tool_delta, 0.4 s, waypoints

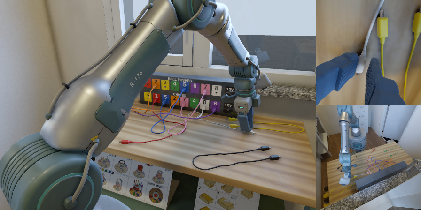R 336 432 759, 23 97 12, 55 -23 80, 17. Base. Camera 460, -1 40 91, 100 3 0

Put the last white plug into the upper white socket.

R502496515500500500500 B500500500
